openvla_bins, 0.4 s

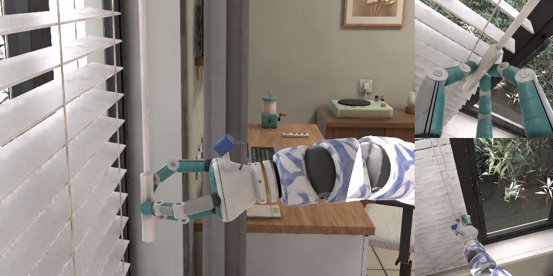R -80 91 810, -98 17 -1, -5 -24 97, 14, tips 0 -20 147, 11 8 144, -9 7 145. Camera 1503, 0 -97 -25

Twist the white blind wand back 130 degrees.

127 128 129 128 121 126 0 128 128 128 128 128 128 128 128 128
